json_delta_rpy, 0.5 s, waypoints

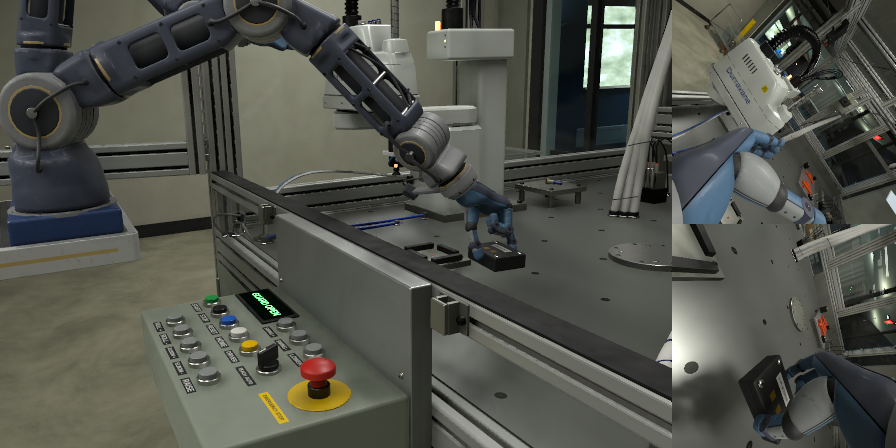R 829 -436 84, -1 -36 -93, 100 -2 0, 35, tips 13 8 104, 12 73 106, 5 38 53, -9 35 47. L 675 -68 471, 66 -74 12, -73 -60 33, 81, tips 13 10 103, 18 -89 104, 3 -89 105, -11 -90 102. Camera 189 -1198 368, 41 88 -23, 90 -43 -3

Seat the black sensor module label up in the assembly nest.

{"right": {"position": {"x": 24.9, "y": 187.8, "z": -1.1}, "rotation": {"roll": 2.1, "pitch": -0.1, "yaw": 5.5}, "grip": 0.24, "thumb": {"thumb_x": 1.0, "thumb_y": 19.3, "thumb_z": -2.7}, "index": {"index_x": 1.4, "index_y": -19.6, "index_z": -1.7}, "middle": {"middle_x": 0.0, "middle_y": -0.5, "middle_z": 0.7}, "ring": {"ring_x": 0.0, "ring_y": -0.4, "ring_z": 0.7}}, "left": {"position": {"x": 0.1, "y": 0.4, "z": 0.0}}}
